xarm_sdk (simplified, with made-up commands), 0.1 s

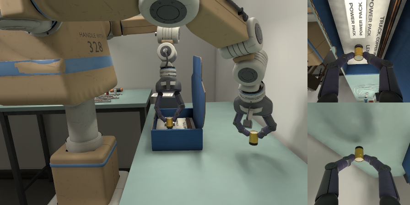R 552 -83 67, 25 43 -87, -87 49 0, 18, tips 0 -16 146, 0 18 146. L 306 52 75, 0 -26 -97, 100 0 0, 17, tips 0 17 145, 0 -17 146. Base. Camera 313 -687 320, -8 97 -24, 100 7 -5
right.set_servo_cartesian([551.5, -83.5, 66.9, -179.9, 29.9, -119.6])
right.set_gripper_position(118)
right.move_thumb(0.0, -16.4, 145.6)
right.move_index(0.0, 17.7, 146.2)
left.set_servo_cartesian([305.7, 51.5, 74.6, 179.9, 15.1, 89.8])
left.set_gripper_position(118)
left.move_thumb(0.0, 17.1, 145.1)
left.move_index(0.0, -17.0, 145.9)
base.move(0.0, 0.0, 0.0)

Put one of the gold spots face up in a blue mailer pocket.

right.set_servo_cartesian([551.5, -83.6, 67.0, -179.9, 29.8, -119.6])
right.set_gripper_position(17)
right.move_thumb(0.0, -1.5, 139.3)
right.move_index(0.0, -5.4, 135.8)
left.set_servo_cartesian([305.9, 51.4, 71.9, 180.0, 15.3, 90.1])
left.set_gripper_position(20)
left.move_thumb(0.0, 1.6, 138.5)
left.move_index(0.0, 5.1, 135.9)
base.move(0.2, -0.1, 0.0)
